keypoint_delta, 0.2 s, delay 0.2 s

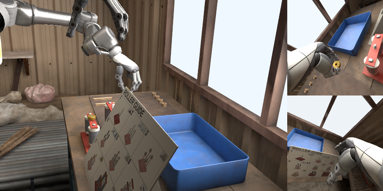R -110 99 717, 0 100 0, 100 0 -8, 104, tips 9 -10 133, 25 112 135, 7 113 135, -11 113 131. L -54 391 1182, 0 100 0, -96 0 28, 22, tips 15 -32 134, 25 -71 135, 7 -70 135, -11 -47 60. Base. Camera 569, 1 33 94, 100 -4 0

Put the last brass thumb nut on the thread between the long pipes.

R500500500 L469478407513500494486501506t499489497i499506498m500504499r500500500 B500500500
